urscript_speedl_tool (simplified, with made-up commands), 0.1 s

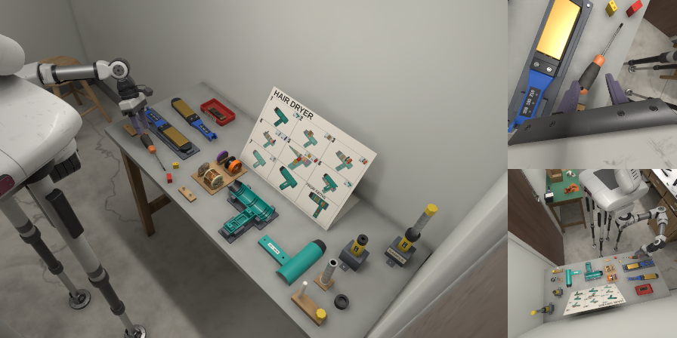R -345 947 1008, 28 89 -36, -17 -32 -93, 48. Base. Camera 1021, 5 75 66, 100 -7 0

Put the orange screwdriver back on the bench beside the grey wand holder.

speedl(in_tool([0.011, 0.011, -0.011, 0.60, -0.15, -1.79]), a=5)
rq_move(144)
set_base([0.000, 0.000, 0.00])
